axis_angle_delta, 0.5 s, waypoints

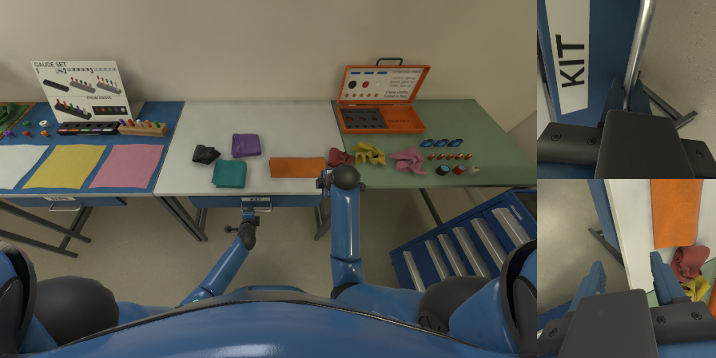R 509 -209 910, 43 0 -90, 90 0 43, 59. L 513 84 695, 82 0 -58, -58 -1 -82, 12. Base. Head 0 56. Camera 103 0 1569, 56 0 -83, 0 -100 0

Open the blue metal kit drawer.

right position: -0.1 0.0 0.0
left position: -18.7 0.0 0.0; rotation: 0.01 1.00 -0.06 11.0; gripper: 0.9
head: -0.1 0.0
